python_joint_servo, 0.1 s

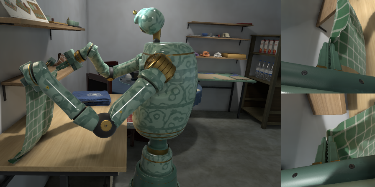R joints 65 22 -47 114 58 -121 3, 580 -113 1199, 86 2 -51, -51 1 -86, 2. L joints 46 27 -2 94 110 -93 -72, 586 208 1196, 50 -82 -29, -53 -2 -85, 2. Torso joints 390. Base. Camera 156 1103 1397, -4 -97 -26, -100 2 5
right.servo_j([1.130, 0.380, -0.819, 1.998, 1.005, -2.106, 0.053])
right.gripper.move(0.002)
left.servo_j([0.797, 0.467, -0.032, 1.634, 1.922, -1.629, -1.257])
left.gripper.move(0.002)
torso.move(0.390)
base.move(0.000, 0.000, 0.000)

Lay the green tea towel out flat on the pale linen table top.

right.servo_j([1.061, 0.395, -0.834, 2.096, 1.101, -2.244, 0.172])
right.gripper.move(0.004)
left.servo_j([0.661, 0.509, -0.011, 1.750, 1.954, -1.622, -1.205])
left.gripper.move(0.000)
